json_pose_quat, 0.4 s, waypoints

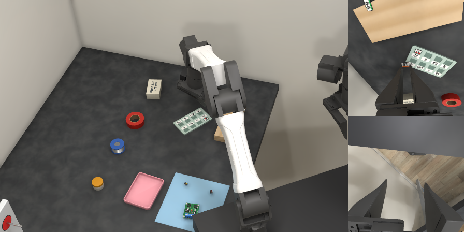R 224 -94 910, -10 -5 -99, -1 100 -5, 75. L 558 243 838, 24 0 -97, -65 75 -16, 15. Camera -657 665 2192, 65 -17 -74, -32 -95 -7
{"right": {"position": [0.224, -0.094, 0.910], "rotation": [0.050, 0.002, -0.998, 0.025], "gripper": 0.075}, "left": {"position": [0.558, 0.243, 0.838], "rotation": [0.116, -0.353, 0.927, -0.042], "gripper": 0.015}}

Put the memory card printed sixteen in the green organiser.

{"left": {"position": [0.563, 0.300, 0.835], "rotation": [0.238, -0.216, 0.947, -0.015], "gripper": 0.014}}
